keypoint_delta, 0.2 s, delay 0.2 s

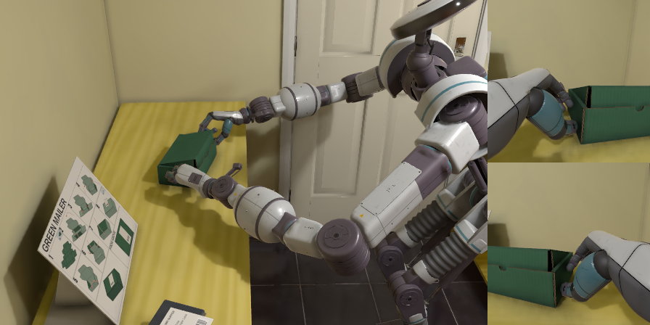R -154 1054 1875, -54 66 -52, -84 -50 23, 15, tips 20 33 153, 23 83 154, 9 54 93. L -215 1057 1607, -30 64 71, 87 49 -8, 30, tips 21 -32 153, 30 -83 154, 6 -83 155. Base. Camera 1902, -1 52 85, 100 1 0

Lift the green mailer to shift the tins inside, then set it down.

R496498499510502496501498496t504499500i500500501m500500500 L496498502505497502512503504t501499500i500500500m500500500 B500500500
